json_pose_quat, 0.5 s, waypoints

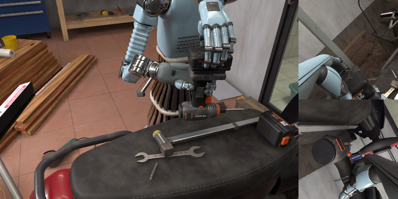R 559 -223 191, 92 -19 34, 27 94 -22, 34, tips 18 65 128, 24 116 127, 7 116 127, -10 118 122, -26 116 106. L 550 -202 286, 2 0 -100, -95 32 -2, 79, tips 16 -39 128, 25 -134 128, 6 -134 128, -11 -134 122, -27 -134 106. Camera 1140 -594 598, -78 29 -55, 35 94 0
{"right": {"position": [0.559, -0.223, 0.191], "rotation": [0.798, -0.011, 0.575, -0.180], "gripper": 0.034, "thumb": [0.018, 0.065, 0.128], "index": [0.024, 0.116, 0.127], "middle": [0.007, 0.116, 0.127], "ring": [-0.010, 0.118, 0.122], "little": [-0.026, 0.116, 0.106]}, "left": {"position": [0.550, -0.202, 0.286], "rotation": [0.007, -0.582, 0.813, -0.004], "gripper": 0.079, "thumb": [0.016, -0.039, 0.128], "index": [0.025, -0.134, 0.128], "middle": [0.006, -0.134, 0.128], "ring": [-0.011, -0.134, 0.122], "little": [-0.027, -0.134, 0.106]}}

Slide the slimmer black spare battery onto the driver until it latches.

{"right": {"position": [0.559, -0.222, 0.197], "rotation": [0.799, -0.007, 0.575, -0.176], "gripper": 0.018, "thumb": [0.017, 0.075, 0.126], "index": [0.023, 0.105, 0.125], "middle": [0.006, 0.111, 0.126], "ring": [-0.011, 0.116, 0.122], "little": [-0.027, 0.114, 0.106]}, "left": {"position": [0.548, -0.201, 0.284], "rotation": [0.006, -0.581, 0.814, -0.002], "gripper": 0.064, "thumb": [0.016, -0.050, 0.129], "index": [0.024, -0.123, 0.128], "middle": [0.006, -0.128, 0.127], "ring": [-0.011, -0.131, 0.122], "little": [-0.027, -0.133, 0.106]}}
